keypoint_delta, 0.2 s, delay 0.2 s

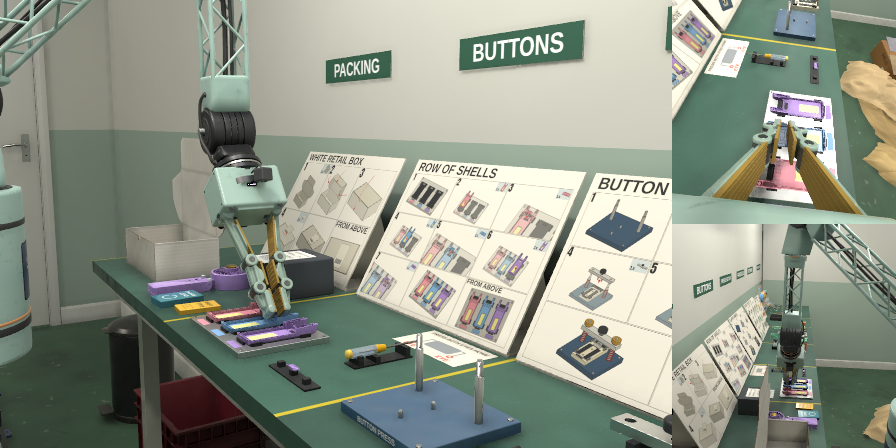R -103 295 1113, 29 82 -50, -87 0 -50, 13. Camera 1142, 0 15 99, 100 0 0

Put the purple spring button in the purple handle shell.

R501486494
